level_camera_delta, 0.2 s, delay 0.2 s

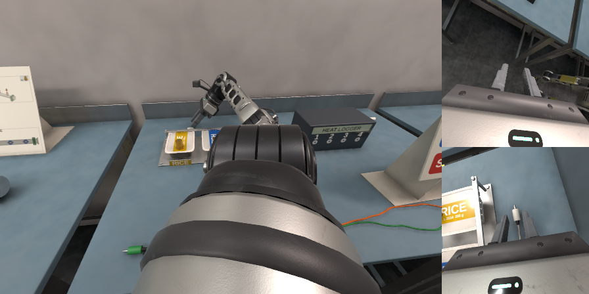R -113 381 659, -64 77 -7, -10 0 99, 29. L -565 317 -185, 2 77 64, 96 -20 20, 32. Base. Head -77 38. Camera 422, 0 61 79, 100 0 0

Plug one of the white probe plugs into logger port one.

R490525499500500500500 L500500500
